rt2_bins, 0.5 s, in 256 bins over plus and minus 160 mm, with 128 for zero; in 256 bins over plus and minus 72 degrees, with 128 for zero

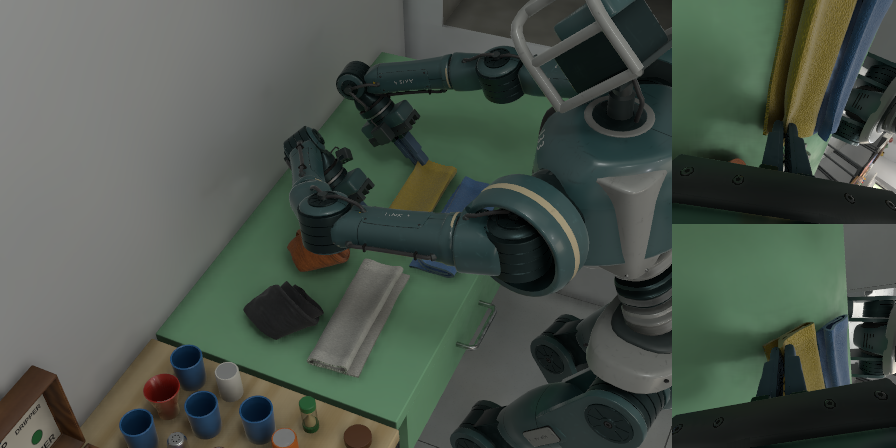R 495 -99 811, -62 -15 -77, -75 -18 64, 4. L 438 111 809, -63 -15 -77, -74 -19 64, 4. Base. Camera -533 1157 2174, 52 -51 -68, -75 -66 -8

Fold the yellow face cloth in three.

0 128 128 128 128 128 128 212 128 128 128 127 129 128 212 128 128 128
